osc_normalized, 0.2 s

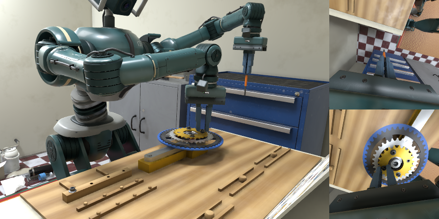R 440 20 85, 0 0 -100, -76 -65 0, 14. L 408 346 233, 0 0 -100, -100 -3 0, 4. Base. Camera 875 -647 321, -64 73 -23, 75 67 4

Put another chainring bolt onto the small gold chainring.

[0.001, -0.002, -0.002, 0.000, 0.002, 0.698, 0.74, 0.000, 0.000, 0.000, 0.000, 0.000, 0.000, 0.99, 0.000, 0.000, 0.000]
